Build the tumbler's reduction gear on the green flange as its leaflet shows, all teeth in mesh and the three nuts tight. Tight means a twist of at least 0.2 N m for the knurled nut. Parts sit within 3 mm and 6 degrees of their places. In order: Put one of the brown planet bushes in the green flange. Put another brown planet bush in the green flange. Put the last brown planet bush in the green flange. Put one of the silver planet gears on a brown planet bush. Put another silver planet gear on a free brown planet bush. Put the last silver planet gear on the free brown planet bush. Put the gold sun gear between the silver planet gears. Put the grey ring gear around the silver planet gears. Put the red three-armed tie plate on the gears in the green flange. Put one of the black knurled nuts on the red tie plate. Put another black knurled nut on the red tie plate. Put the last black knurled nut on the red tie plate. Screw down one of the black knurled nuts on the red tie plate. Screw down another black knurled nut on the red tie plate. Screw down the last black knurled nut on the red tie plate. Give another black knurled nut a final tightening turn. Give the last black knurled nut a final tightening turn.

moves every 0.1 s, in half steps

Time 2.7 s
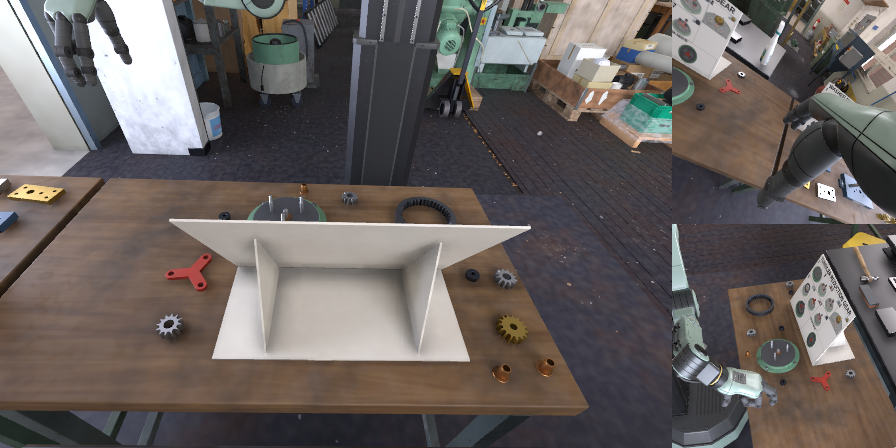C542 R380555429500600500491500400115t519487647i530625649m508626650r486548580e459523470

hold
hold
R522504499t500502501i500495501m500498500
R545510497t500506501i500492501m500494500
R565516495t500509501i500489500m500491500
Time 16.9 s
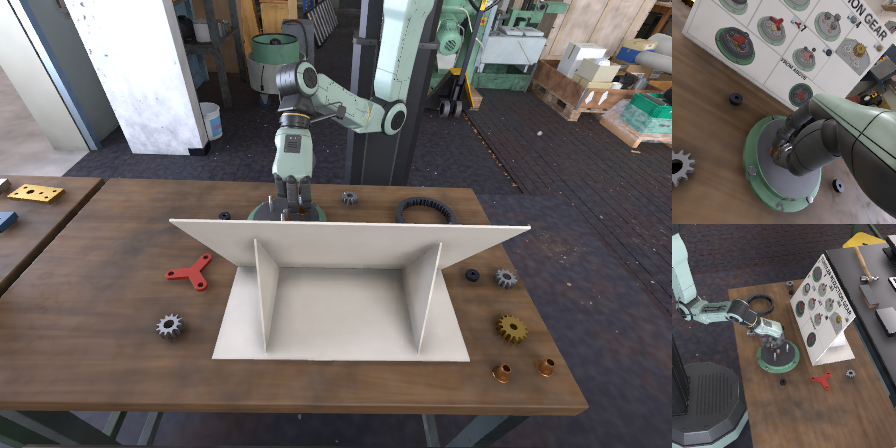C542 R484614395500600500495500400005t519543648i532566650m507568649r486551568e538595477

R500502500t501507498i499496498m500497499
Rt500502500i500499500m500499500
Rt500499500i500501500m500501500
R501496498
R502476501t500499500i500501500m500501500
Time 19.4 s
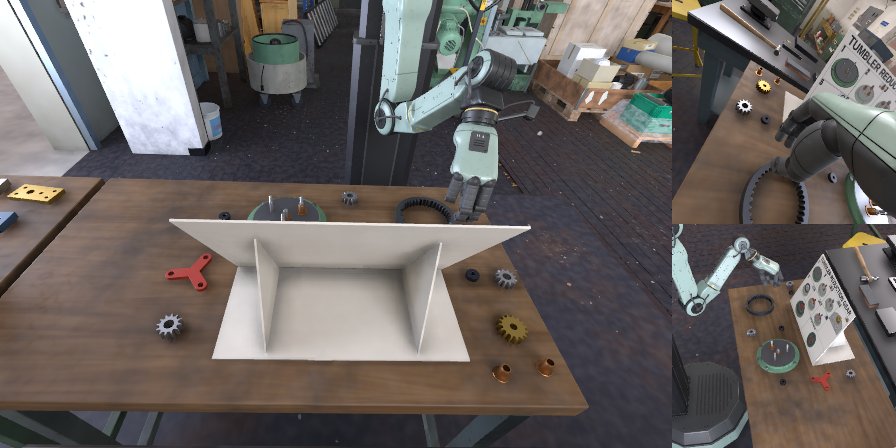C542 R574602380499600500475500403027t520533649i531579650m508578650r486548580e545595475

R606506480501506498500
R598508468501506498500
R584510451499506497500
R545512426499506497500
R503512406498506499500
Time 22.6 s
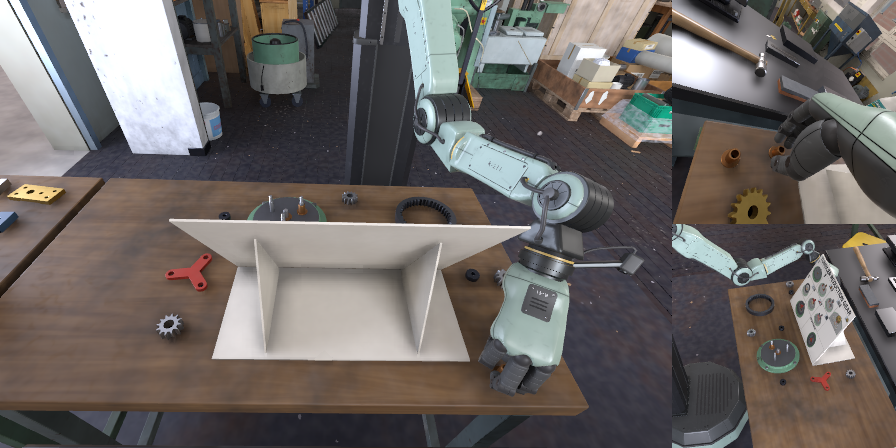C542 R571620306500600500455500411020t520536649i531575651m508576651r486548580e559571417

R500502500t500505500i500493500m500494500
Rt500505500i500493500m500494500
Rt500505500i500493500m500494500
Rt500505500i500492499m500494499
Rt500500499i499498499m500494500
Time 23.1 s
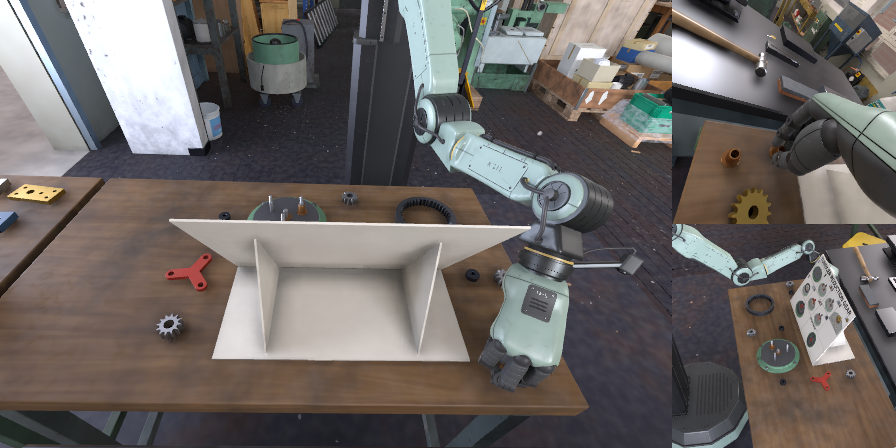C542 R571620305500600500455500411007t519541650i532566651m508568650r486548580e559571417

Rt500505498i499496498m500498499
Rt501511497i498495498m499497498r500501498
Rt502515496i499493498m499497497r500500496
Rt501511497i499494498
Rm500496498r500500496
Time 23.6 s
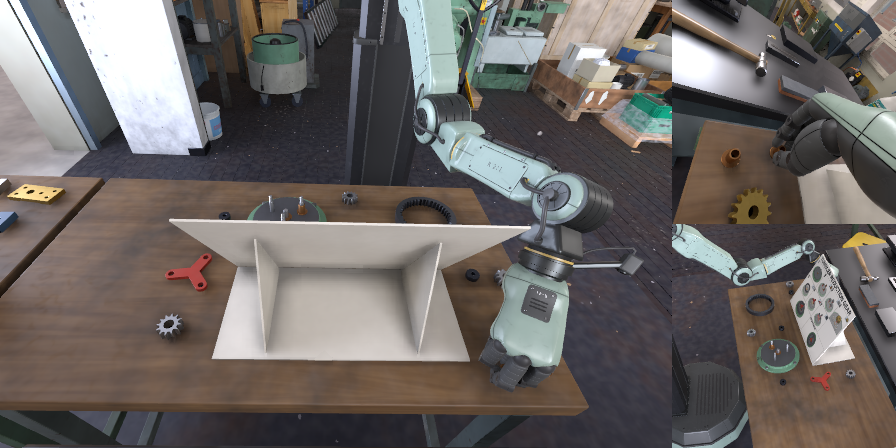C542 R571620306500600500455500411005t519543649i532566650m508568650r486548576e559571417

Rr500500497
Ri498494498r500500497
R500496500t502510497r500501497
R499478502t502511497r500501497
R501458507i498493498m500495498r500501497
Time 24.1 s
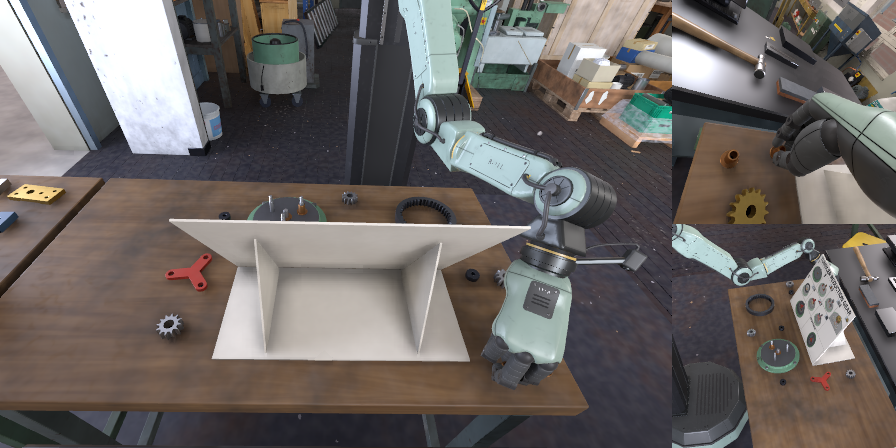C542 R571616306500600500455500411006t519543649i531566651m508568650r486549571e559571417

R508454532r500501497
R516460564t502512497
R521472587t502513496i498492497r500501498
R524482597r500502498
R526488602m500494497
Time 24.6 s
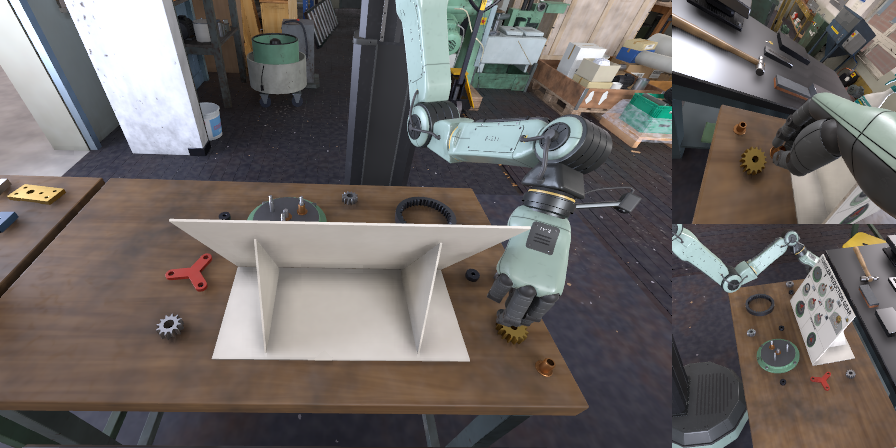C542 R577608326500600498455499411005t519543649i531566651m508568650r486551567e560580430

R526490602
R526490602
R526490602
R526490602
R524490602
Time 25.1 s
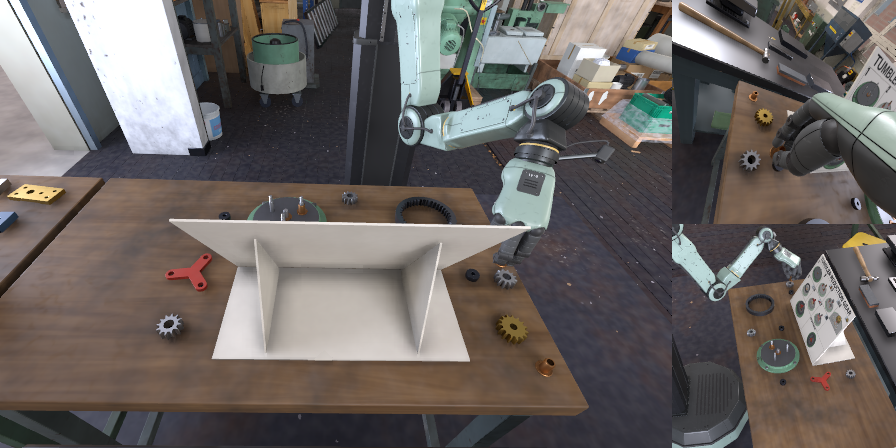C542 R584604355500600498455499411005t519543649i531566651m508568650r486552567e559589449

R521490603
R515490602
R487486592
R454484576
R423488543
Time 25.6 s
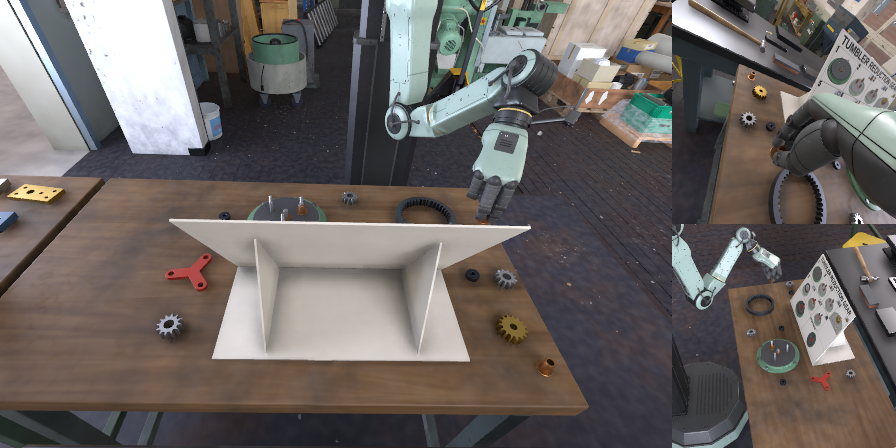C542 R580600379500600499455499411005t519543649i531566651m508568650r486552567e552593466

R402492515
R393494502
R393496500
R396498499
R393498500
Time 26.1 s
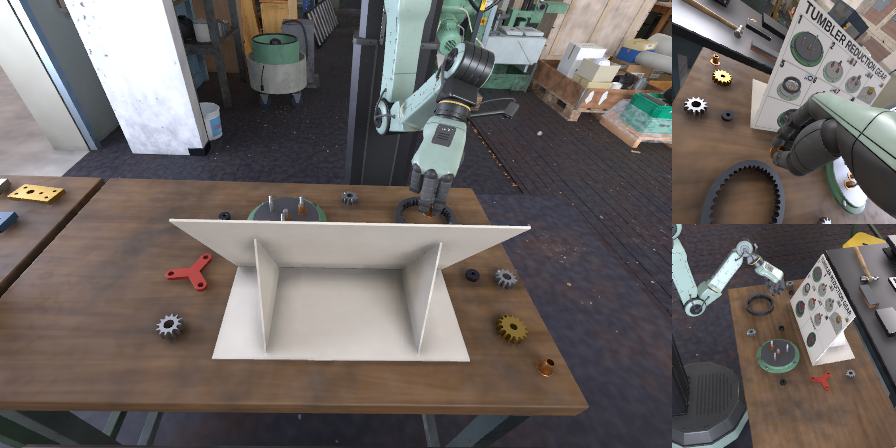C542 R550599380501600500455500411005t519543649i531566651m508568650r486552567e544595474

R396498499
R398500500
R400500499
R400500499
R398500500
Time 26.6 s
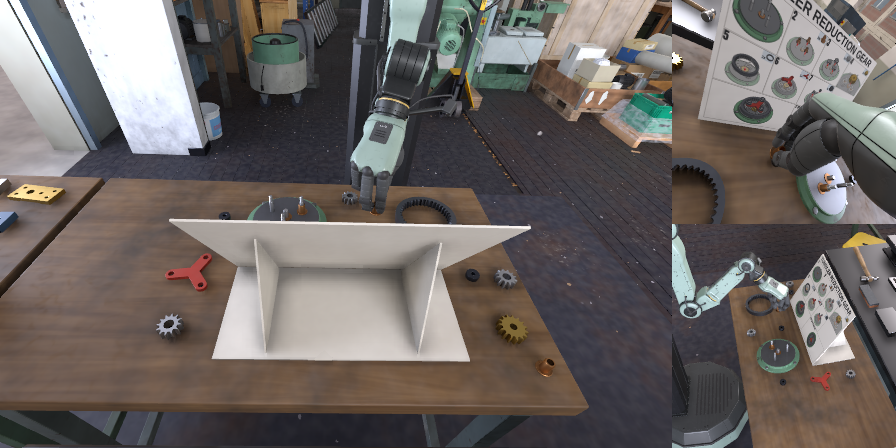C542 R522599380501600500455500411005t519543649i531566651m508568650r486552567e542595476

R393500500
R394500498
R396500499501500503500
R398498500
R398500500
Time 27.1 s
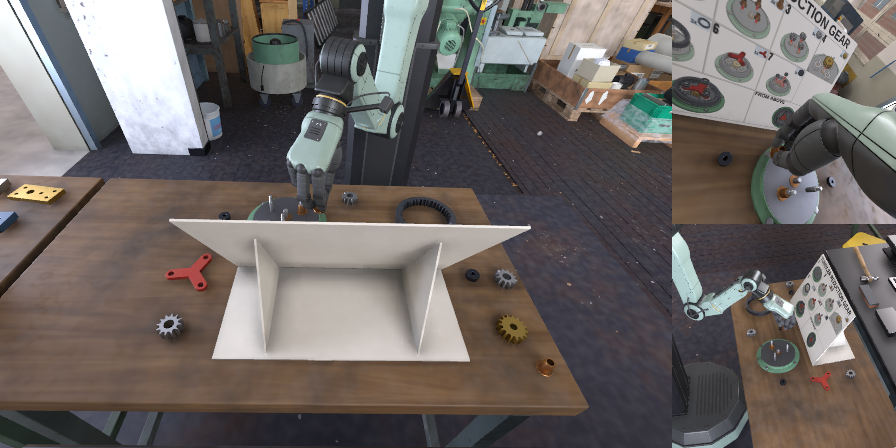C542 R493599380501600500455501411005t519543649i531566651m508568650r486552567e536594469

R409502500
R424502500
R444506500
R461510501499500502500
R478508499
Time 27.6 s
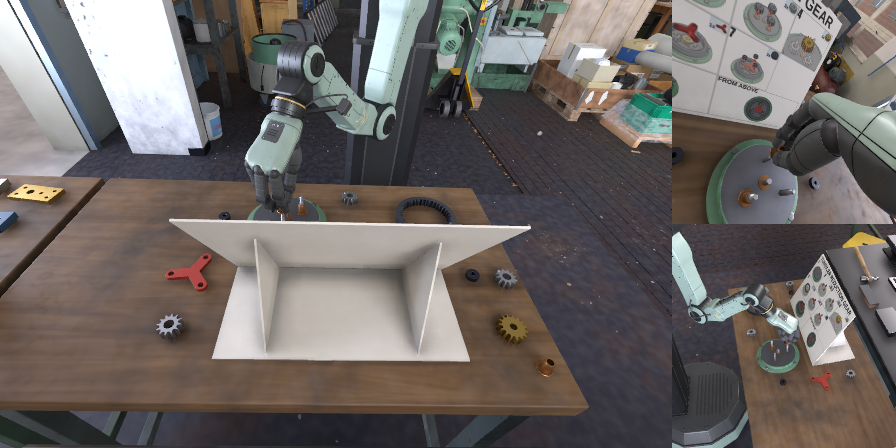C542 R476601380500600500455500411005t519543649i531566651m508568650r486552567e529593464

hold
R500500500
hold
hold
R502502501
R504506500
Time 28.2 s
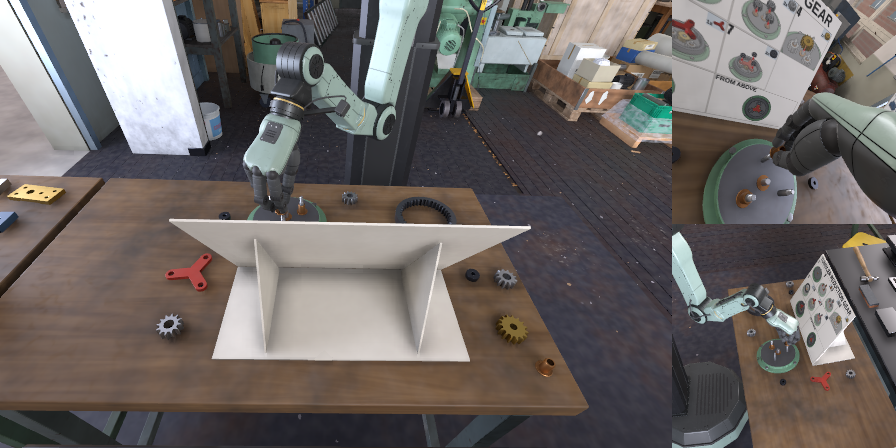C542 R475601380500600500455500411005t519543649i531566651m508568650r486552567e529593464

R504508500
R502510501
R500516500
R500524500
R500526500
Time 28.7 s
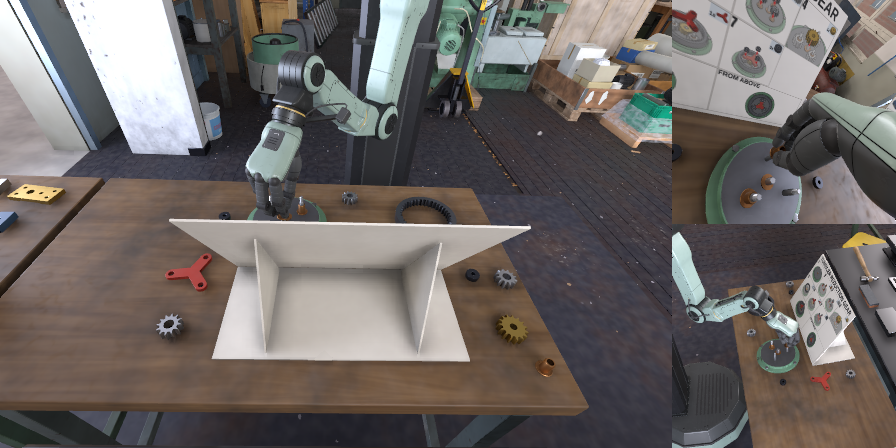C542 R476606380500600500455500411005t519543649i531566651m508568650r486552567e531593466

R500524500
R500522500
R500524500
R500524500
R500520500
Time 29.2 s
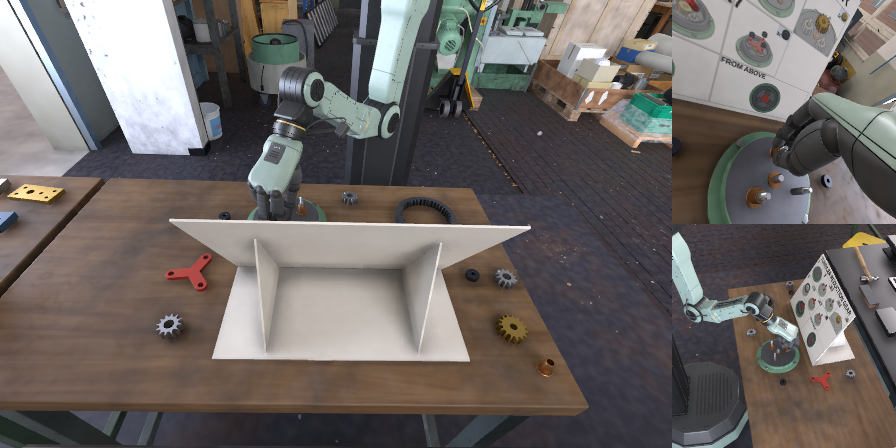C542 R476612380500600500455500411005t519542649i531566651m508568650r486552567e533594469

R502514501
hold
R500500500
hold
Rt503512497i499494498m499496499
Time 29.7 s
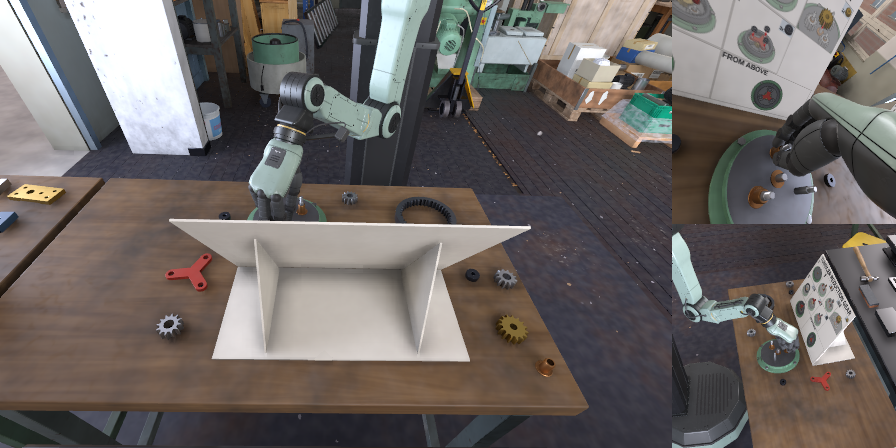C542 R476614380500600500455500411005t519542649i531566651m508568650r486552567e533594469

Rt501505499i500497499m500498499
R500502500t500499500i500501500m501500500
Rm500501500
R500498500t500499500i499501500m500501500
R500482500i499501500m500501500
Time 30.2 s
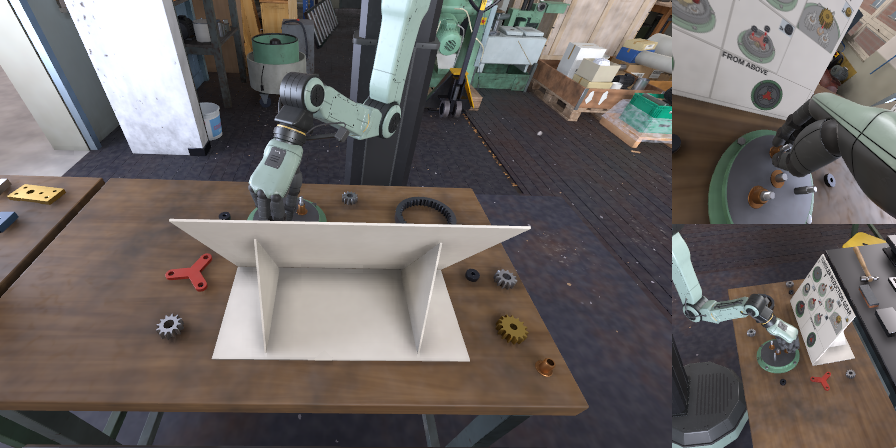C542 R476614380500600500455500411009t519540649i531568651m508569650r486552567e533594469

R503462499t500498500i500502500m500502500
R517448496t500494499i500507499m500506499r500499502
R536446492t500490499i500513499m500511499r500497507
R563462485t500494500i500510500m500508500r500497509
R588482481t500498500i500505500r500497508
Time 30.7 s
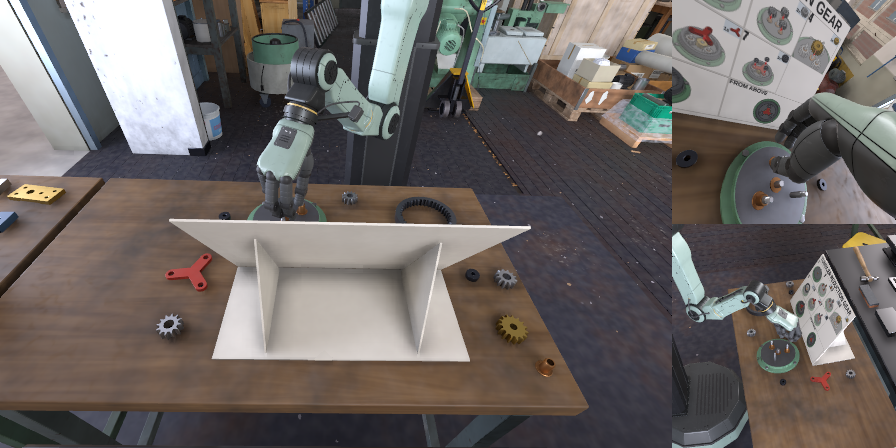C542 R484602378500600500455499411028t519532648i531579650m509579649r486549573e533593466

R600496480r500499506
R601500478m500499500
R601502478
R601502478r500500501
R600502480
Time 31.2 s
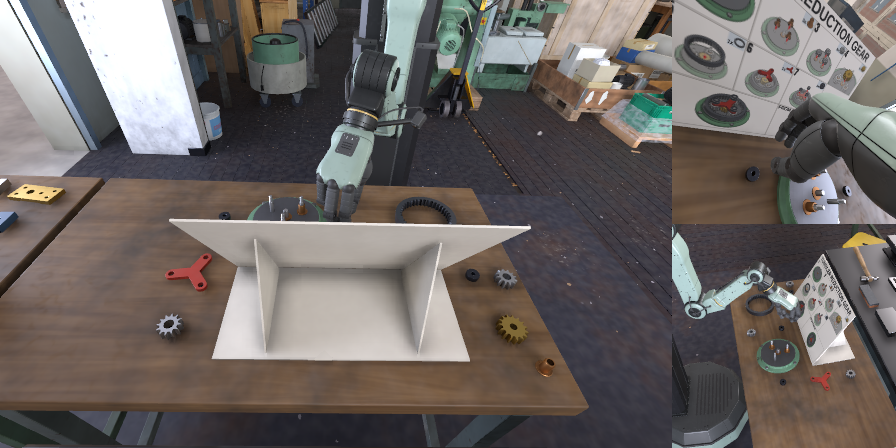C542 R512602372499600500455500411027t519533648i531579650m509579650r486548579e539594469

R600504480
R601506478
R599508477
R598508479
R600508480
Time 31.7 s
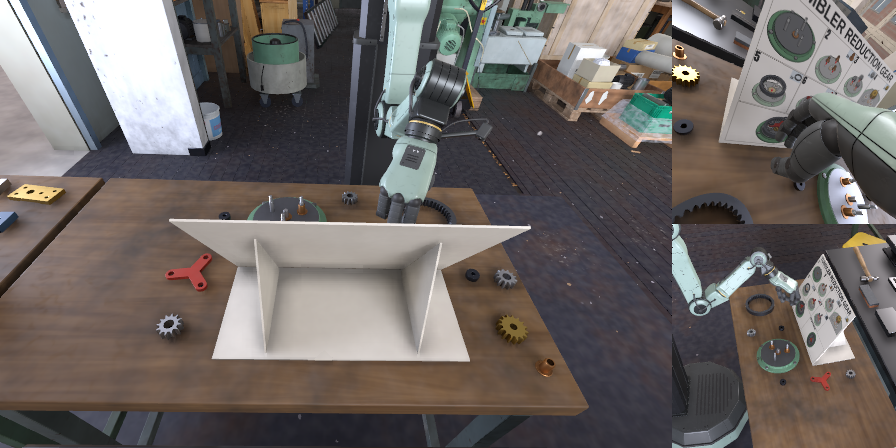C542 R540604366499600500455500411027t519533648i531579650m509579650r486548579e544594466

R601508478
R601510478
R600508475
R596508474
R589510460
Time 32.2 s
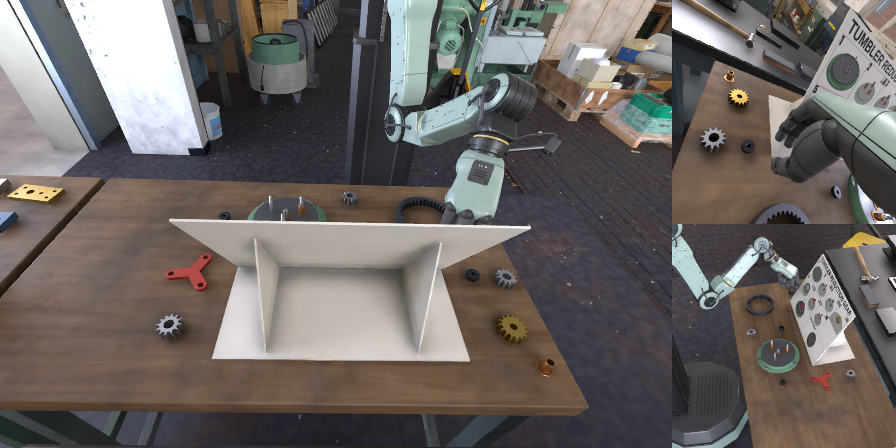C542 R568606359499600500455500411027t519533648i531579650m509579650r486548579e551592458

R583510444
R566508426
R547508411
R531508402
R519508399498500499500
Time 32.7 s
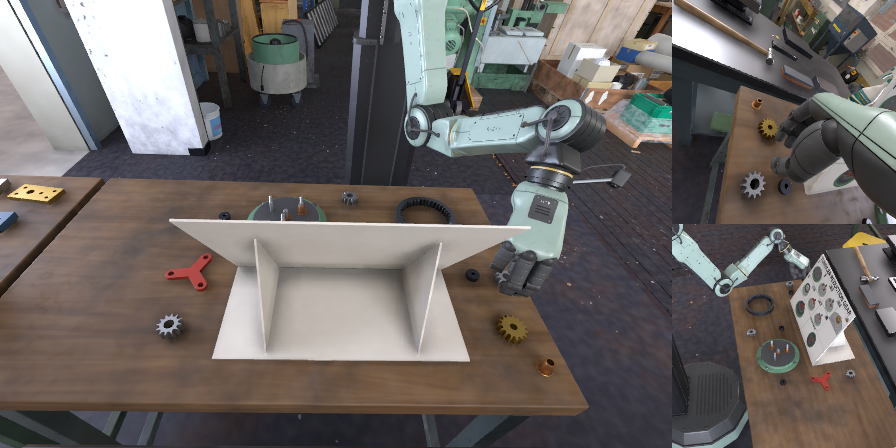C542 R585609338499600501455500411027t519533648i531579650m509579650r486548579e562584439

R513508399
R511506403
R511504413
R508504425
R505504441
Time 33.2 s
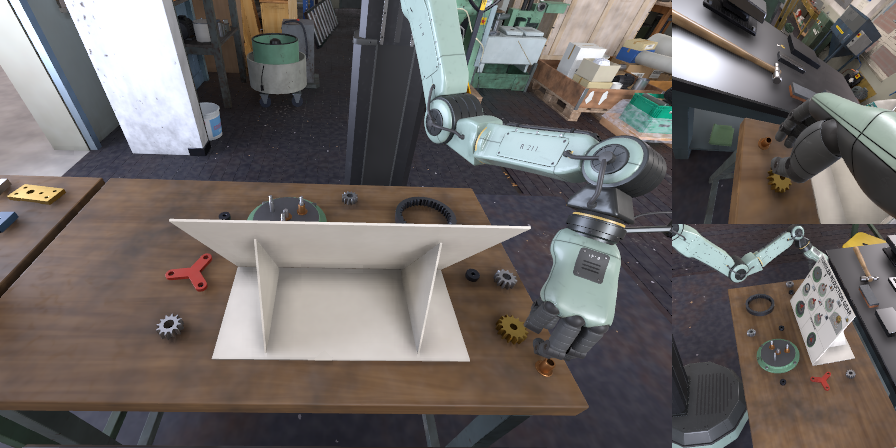C542 R589611313499600501455501411027t519533648i531579650m509579650r486548579e567571420

R503502458
R499502476
R498500490
hold
hold
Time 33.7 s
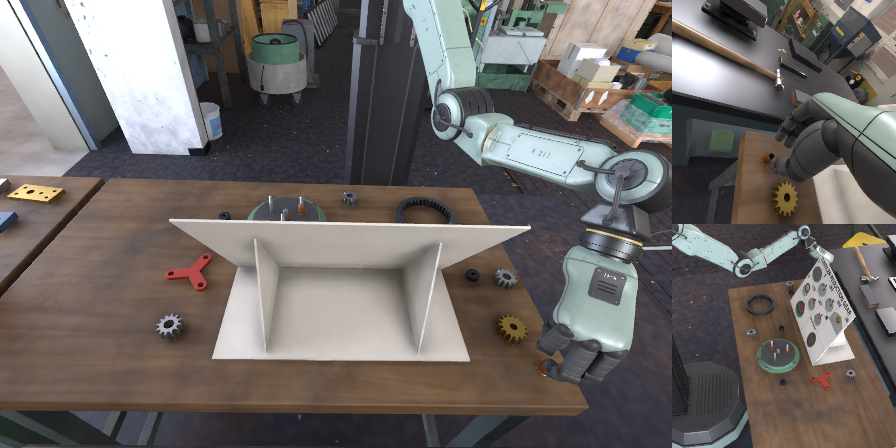C542 R589612307499600500455500411027t519533648i531579650m509579650r486548579e568567415

hold
hold
R503516503
R506532507501502498500
R504536506
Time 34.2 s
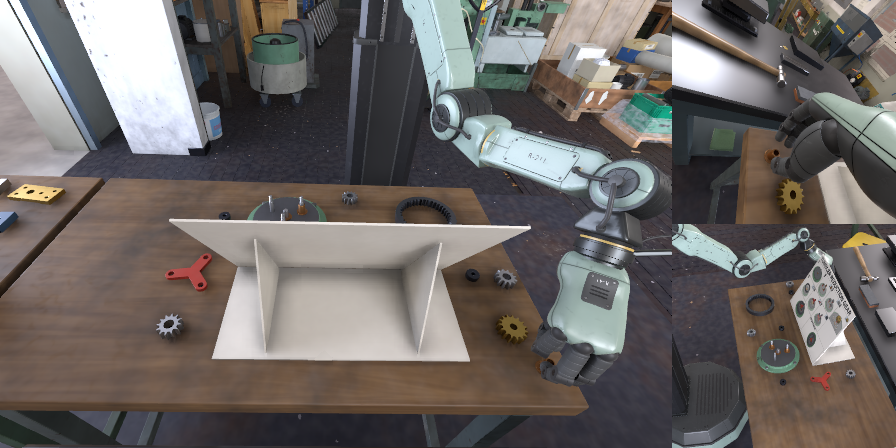C542 R590616308500600500454500411027t519533648i531579650m509579650r486548579e568568416

R502528501
R500514500
hold
R500500500
R500500500
Rt500501500i500498500m500498500
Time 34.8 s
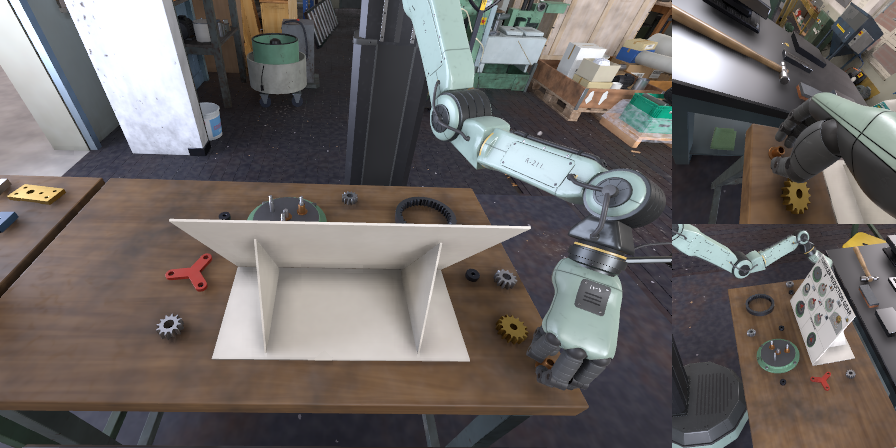C542 R590619308500600500454500411027t519533648i531579650m509579650r486548579e568568417

R500502500t500504500i500495500m500495500
R500504500i500495500
Rt500504500i500495500m500495500
Rt500504500i500495500m500495500
Ri500495500m500495500
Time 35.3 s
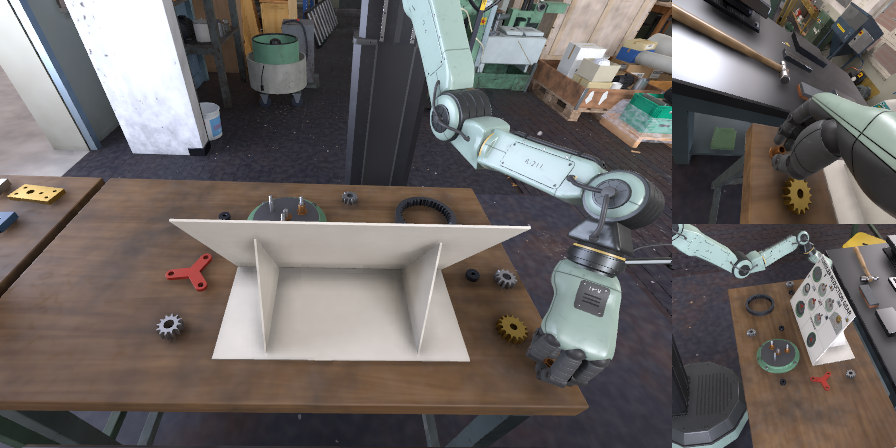C542 R590620308500600500454500411014t519539648i531572650m509571650r486548579e568568417

Rt500503500i500494500m500495500
Rt500504500i500494500m500495500
Ri500494500m500495500
Rt500501500i500499500m500499500
Rt501506498i499498498m499498498r500500499
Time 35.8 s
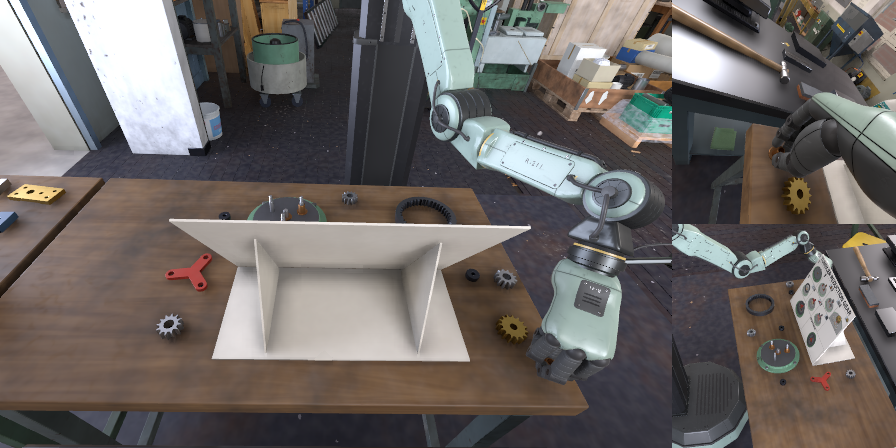C542 R590619308500600500454500411008t519540649i531567651m509567651r486548579e568568417

Rt501511496i498496497m499496497r500500497
Rt502513496i498494498m499494497r500500496
hold
Rt501511497i499493498r500500497
R500496500r500500497
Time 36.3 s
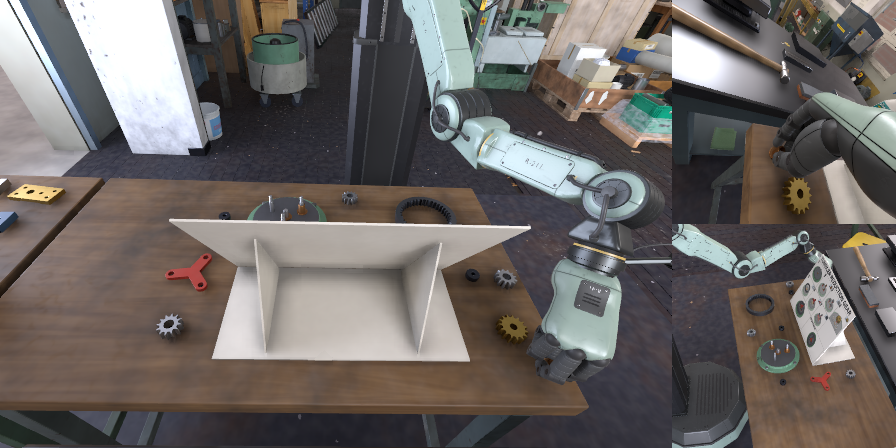C542 R590619308500600500454500411006t520542648i531567650m508566649r486548575e568568417

R500478500i499493497r500500497
R498460506r500501497
R493456532r500501497
R489462563
R485474585r500501497
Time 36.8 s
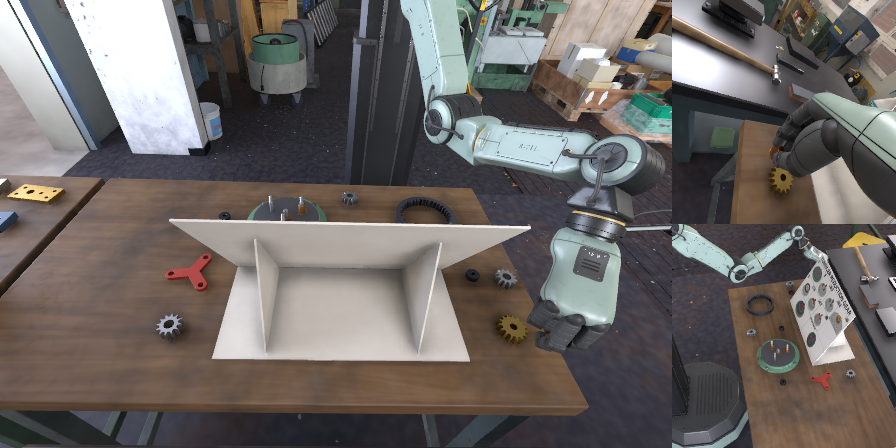C542 R588610317500600499454500411005t519542648i531566650m508566649r486549570e567573422

R484484598
R482490603
R480494602502500501500r500502499
R478494602
R475492600
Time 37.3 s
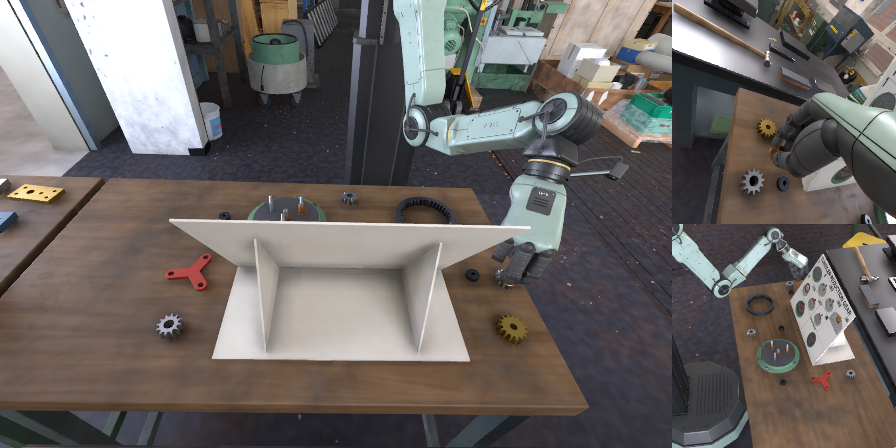C542 R583606345500600499454499411005t519542648i531566650m508566649r486552568e560586443

R460492594
R444494585
R428494572
R415492557
R405492544
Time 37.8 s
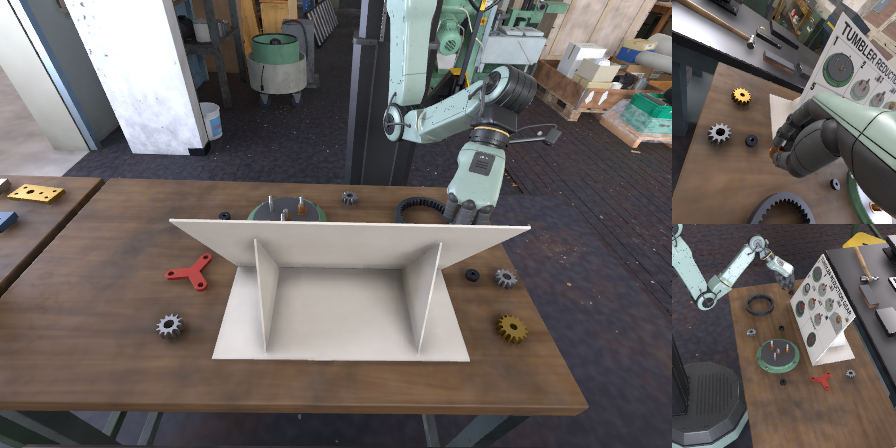C542 R565604365501600499454499411005t519542648i531566650m508566649r486552568e550593461

R401492534
R401492529
R401492529
R401492529
R400492531
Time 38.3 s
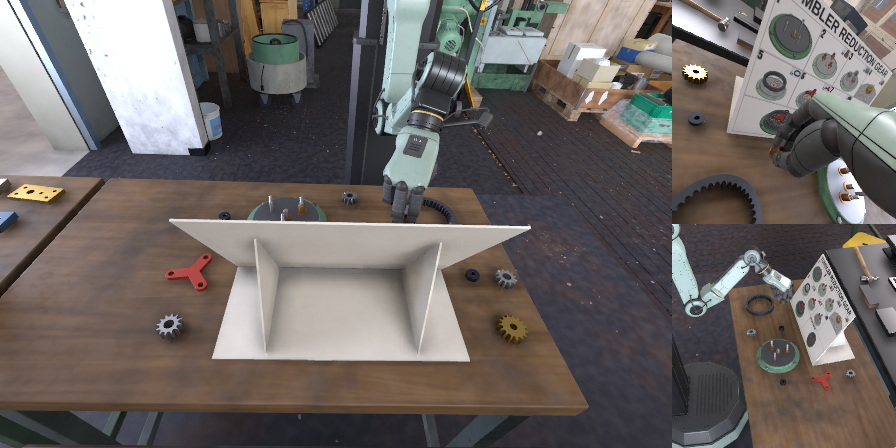C542 R537601374501600500455500411005t519542648i531566650m508566649r486552568e543595472

R400492531
R401492529
R402492530
R402494530
R401496529
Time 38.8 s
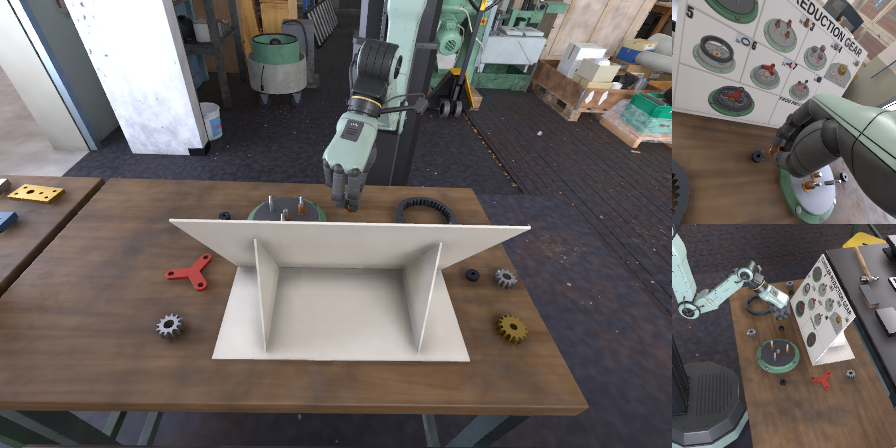C542 R509600383501600500455500411005t519542648i531566650m508566649r486552568e541595476

R401496529t500511497
R401496527
R402498530
R405500529
R408502528
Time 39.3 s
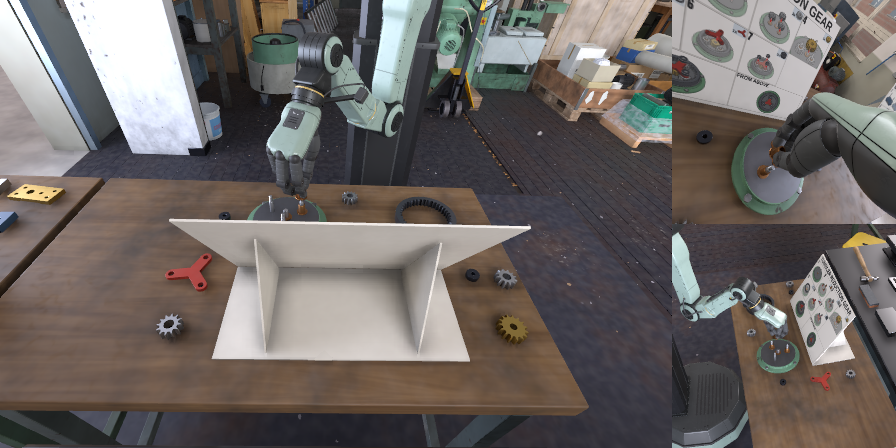C542 R482599391501600500455500411005t519542648i531566650m508566650r486552568e536594472

R418504524
R432504521
R450506516
R466510509
R482508506
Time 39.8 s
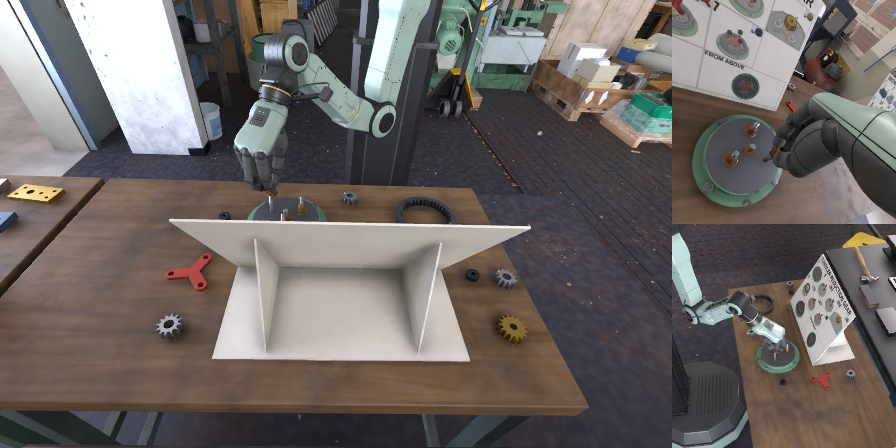C542 R467601395501600500454500411005t519542648i531566650m508566650r486552568e529593470

hold
hold
hold
R502502496
R501504494
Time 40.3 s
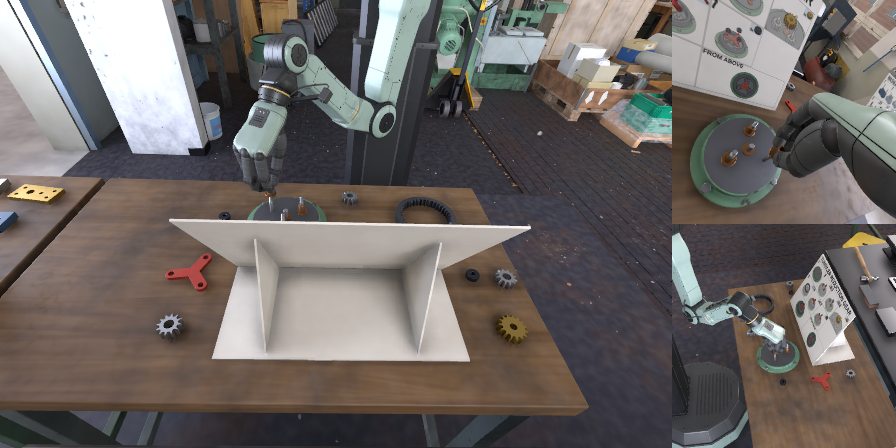C542 R467602395500600500454500411005t519542648i531566650m508566650r486552568e529594470

R500508496
R501512498
R500518500
R500524500
R500526500
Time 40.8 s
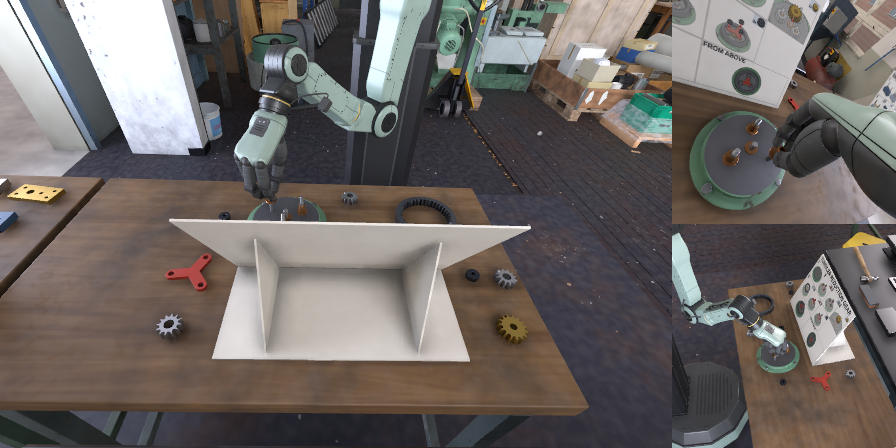C542 R467607394500600500454500411005t519542648i531566650m508566649r486552568e531594471

R500524500
R500524500
R500524500
R500524500
R501520498
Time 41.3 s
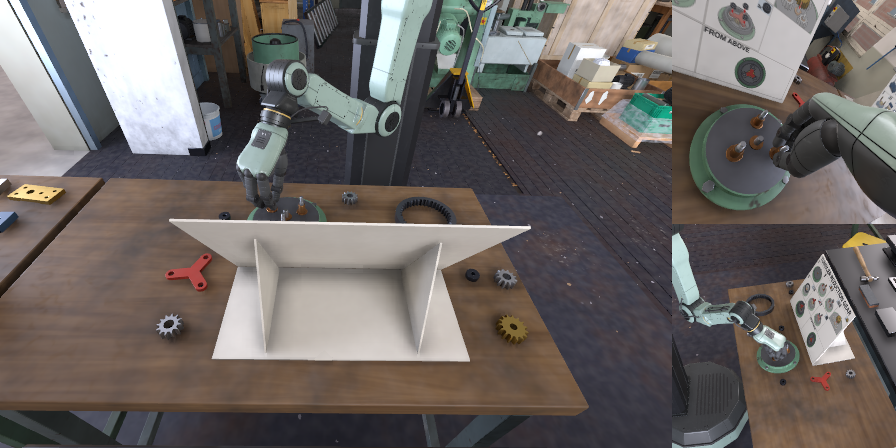C542 R467613395500600500454500411005t519542648i531566650m508566649r486552568e534594473

R501510498
hold
hold
R500502500t501506498i499497499m500498499
Rt501500500i500499500m500499500
Rt500499500i500501500m500501500
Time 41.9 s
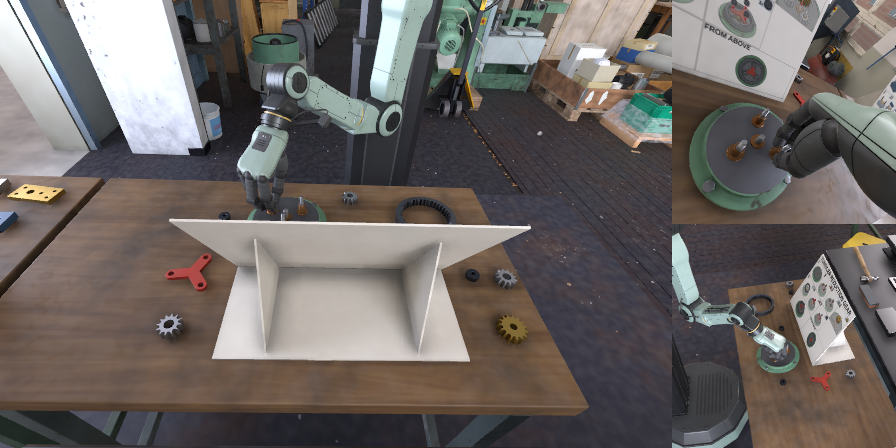C542 R467614395500600500454500411007t519540649i531566650m508567650r486552568e535594474

R501496498
R501478498t500499500i500501500m500502500
R500458500i500502500
R500446500t500496500i500505500m500505500r500500501
R500444500t500495500i500508500m500507500r500498505
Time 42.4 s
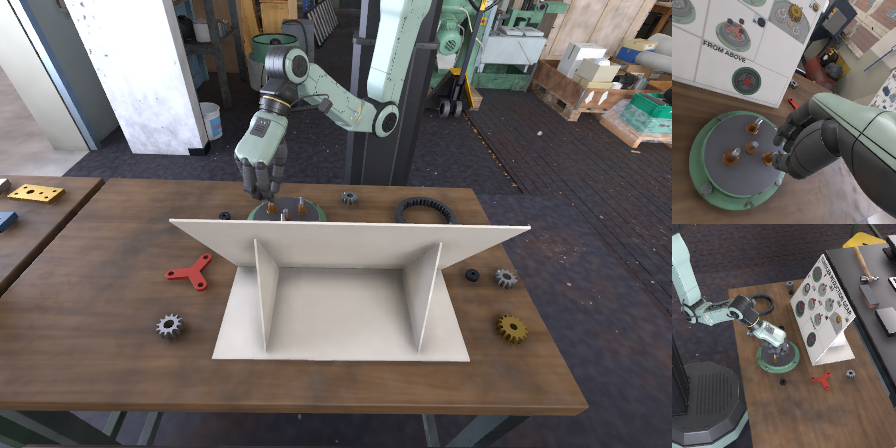C542 R467605394500600500454500411014t518537649i531570650m508571650r486552568e532594471

R500464500t501497500r500497508
Rt501500500r500497508
Rr500499506
Rr500500504
hold
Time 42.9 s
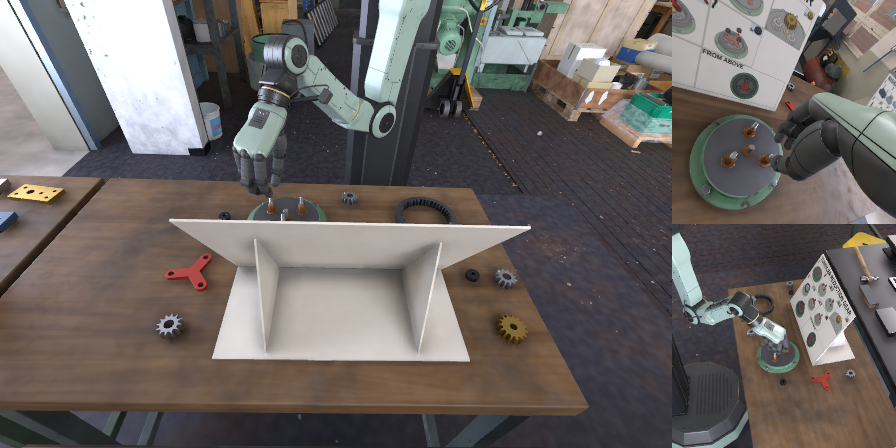C542 R467602394500600500454500411020t519536649i531575650m508575650r486549578e529593469

Rt500495501i499508502m500496497
Rt500480503i498524504m499483483
Rt500464502i493538502m499476461r500500501
Rt500459498i489540496m500484453
Rt500469496m501494460
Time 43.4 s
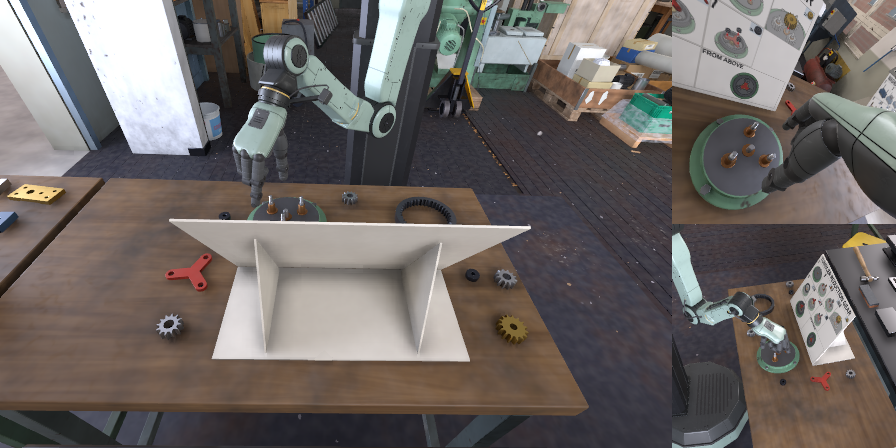C542 R467602394500600500454500411067t519498650i523616651m507552605r486549580e529593469

Ri495512496
Rm501500491
Rm500500496
Rm500500498
R507500503500494500500t500507501i499497500
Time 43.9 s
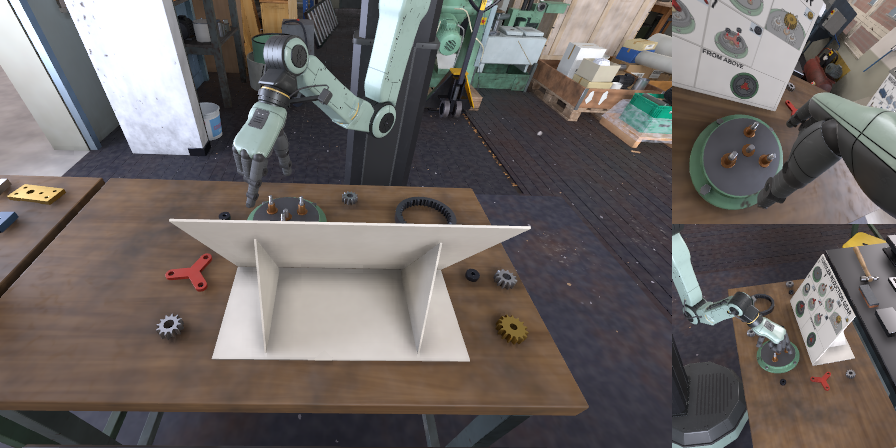C542 R467602394500600500455500411081t519487648i520622649m508552590r486549580e529593469

R526500511500484500500t500510501i499493500
R542500518500474500500t500512501i500491500
R551500522500468500500t500511500i500492499
R557502524500466500500t500511500i500492500
R557506524501466498500t500511500i500491500
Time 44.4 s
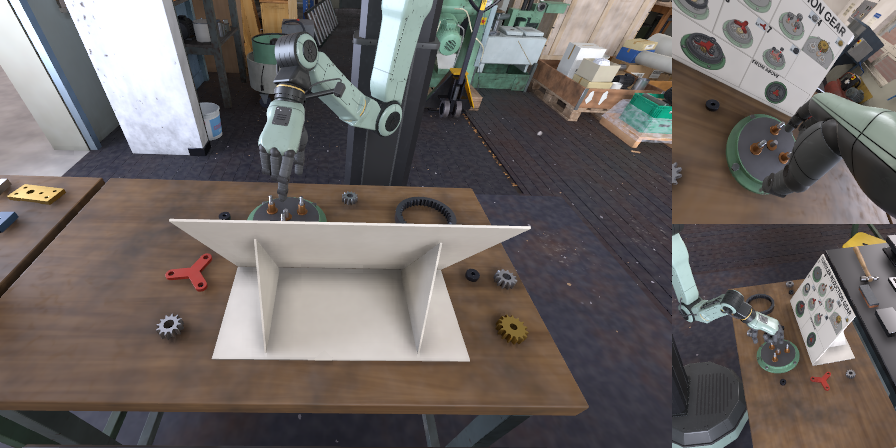C542 R480602400499600500481500402056t519505649i519608650m508552590r486549580e535594474

R557508524501464498500t500511500i500490500
R555508524501464498500t500511500i500489500
R555510524501464498500t500510500i500489500
R557514524501464498500t500510500i500489500
R557516524501464498500t500503500i500495500m500500499r500500499
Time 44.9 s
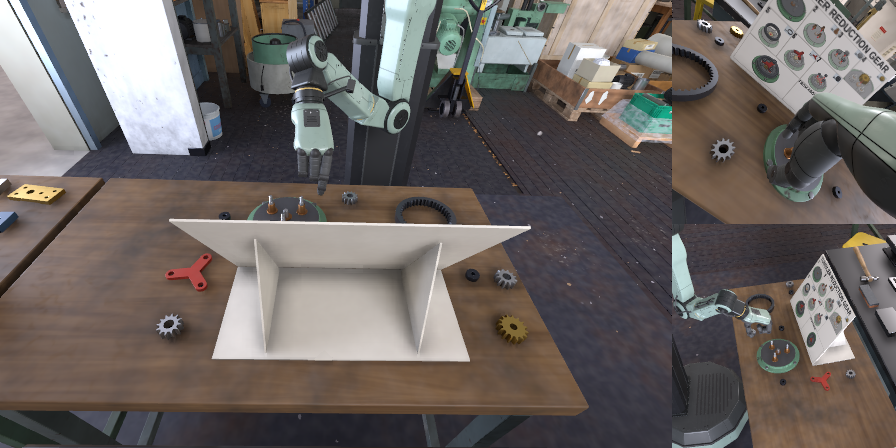C542 R496605407500600500515500401032t519521649i519592650m508552590r486549580e541595480

R555516524501466498500t500497500i500499500m501500500r500499500
R553518523501466498500t500499500i500498500m500500501
R553520523501464498500t500504500m500500501r500500501
R550520521501466498500t501511499i501489499m500500498r500501499
R540516517500474500500t500501500i500499500m500501500r500501500
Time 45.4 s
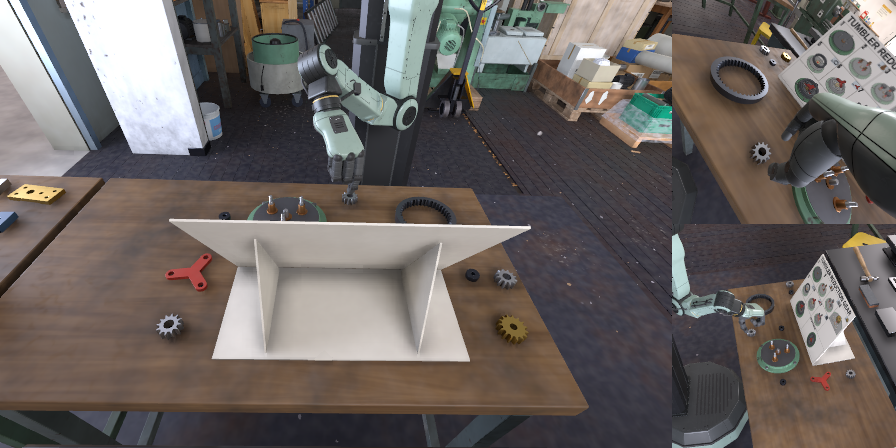C542 R510610413500600500546500411025t520525648i520585650m508552589r486549579e548595485

R529512513501482498500t500501500
R513506505501490498500m500500501
hold
hold
R500498500
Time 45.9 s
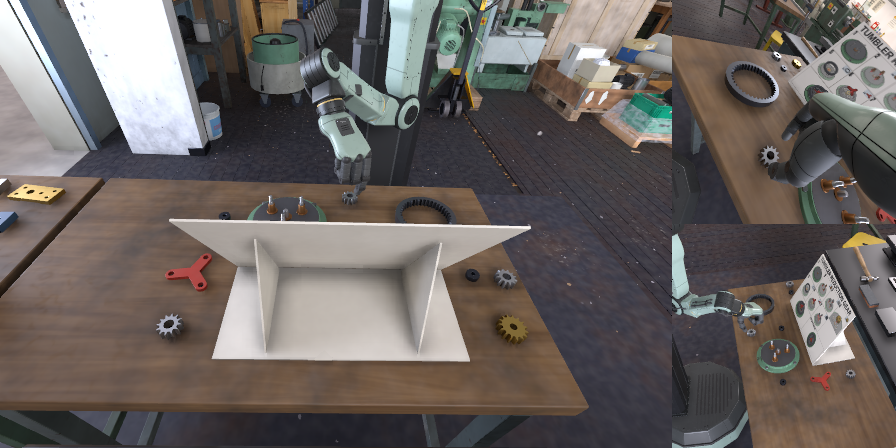C542 R513611414500600500552500414028t520524649i520589650m508552589r486549580e549595487

R500504500
R501518498
R501528498500498500500
R500532500
R500532500
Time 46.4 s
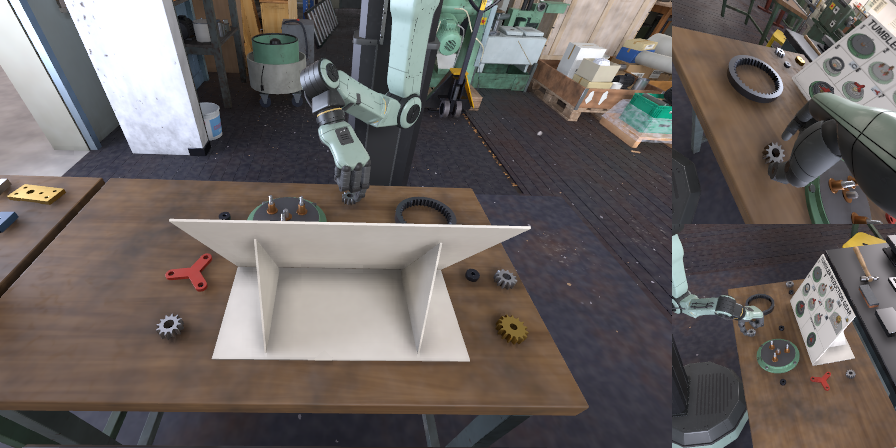C542 R513617414500600500552500415028t520524649i520589650m508552589r486549580e551594488

R500526500
R500516500
R501508503
hold
R500500500
hold
Rt500504500i500497500
